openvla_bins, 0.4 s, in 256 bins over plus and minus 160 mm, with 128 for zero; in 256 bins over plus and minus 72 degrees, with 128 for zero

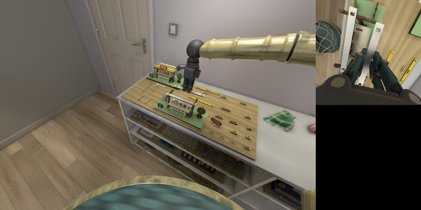R 183 -103 738, 0 72 69, 54 -59 61, 18. Base. Head 9 44. Camera 630, 0 -72 -69

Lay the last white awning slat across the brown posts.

111 134 134 128 128 128 18 128 128 128 128 128
